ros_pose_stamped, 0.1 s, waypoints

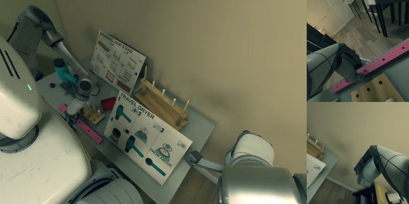R 367 -360 481, 23 -10 -97, 97 2 23, 0, tips 23 48 87, 19 51 134, 6 47 80, -10 43 71. L 234 306 64, 0 -1 -100, 100 7 0, 39, tips 14 -23 134, 26 -78 136, 7 -78 136, -11 -43 71. Base. Camera 102 -264 861, 52 34 -78, 66 -75 11
right_pose: {position: {x: 0.3669, y: -0.3598, z: 0.4809}, orientation: {x: 0.699, y: 0.704, z: 0.047, w: 0.116}}
right_gripper: {position: 0.0000}
right_thumb: {thumb_x: 0.0225, thumb_y: 0.0479, thumb_z: 0.0867}
right_index: {index_x: 0.0190, index_y: 0.0513, index_z: 0.1344}
right_middle: {middle_x: 0.0064, middle_y: 0.0471, middle_z: 0.0804}
right_ring: {ring_x: -0.0105, ring_y: 0.0434, ring_z: 0.0711}
left_pose: {position: {x: 0.2339, y: 0.3057, z: 0.0636}, orientation: {x: 0.681, y: 0.732, z: -0.005, w: 0.002}}
left_gripper: {position: 0.0392}
left_thumb: {thumb_x: 0.0140, thumb_y: -0.0227, thumb_z: 0.1344}
left_index: {index_x: 0.0258, index_y: -0.0781, index_z: 0.1356}
left_middle: {middle_x: 0.0071, middle_y: -0.0782, middle_z: 0.1357}
left_ring: {ring_x: -0.0106, ring_y: -0.0431, ring_z: 0.0714}
base: {forward: 0.0000, left: 0.0000, turn_left: 0.000}

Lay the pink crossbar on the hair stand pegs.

right_pose: {position: {x: 0.3667, y: -0.3602, z: 0.4808}, orientation: {x: 0.701, y: 0.702, z: 0.048, w: 0.117}}
right_thumb: {thumb_x: 0.0229, thumb_y: 0.0481, thumb_z: 0.0870}
right_index: {index_x: 0.0189, index_y: 0.0512, index_z: 0.1347}
right_middle: {middle_x: 0.0063, middle_y: 0.0470, middle_z: 0.0803}
right_ring: {ring_x: -0.0106, ring_y: 0.0432, ring_z: 0.0716}
left_pose: {position: {x: 0.2329, y: 0.3064, z: 0.0599}, orientation: {x: 0.682, y: 0.731, z: -0.005, w: 0.002}}
left_gripper: {position: 0.0400}
left_thumb: {thumb_x: 0.0139, thumb_y: -0.0224, thumb_z: 0.1344}
left_middle: {middle_x: 0.0071, middle_y: -0.0779, middle_z: 0.1359}
left_ring: {ring_x: -0.0106, ring_y: -0.0431, ring_z: 0.0715}
base: {forward: 0.0000, left: -0.0007, turn_left: 0.000}
